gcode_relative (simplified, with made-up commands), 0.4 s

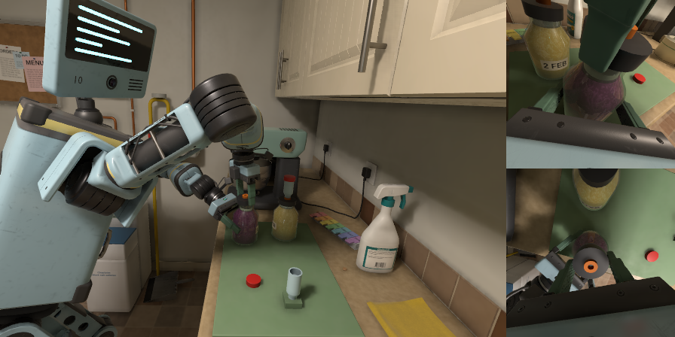R 458 -283 161, 10 -4 -99, -17 -98 3, 59. L 461 -281 67, 25 -88 -41, -96 -27 0, 86. Base. Camera -61 -856 478, 66 70 -27, 74 -67 6

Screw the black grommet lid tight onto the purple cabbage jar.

T1 G91 G1 X4.0 Y-1.4 Z-5.0 A0.2 B3.5 C23.4 S49.4
T2 G91 G1 X0.0 Y0.0 Z0.0 A0.0 B0.0 C0.0 S76.5
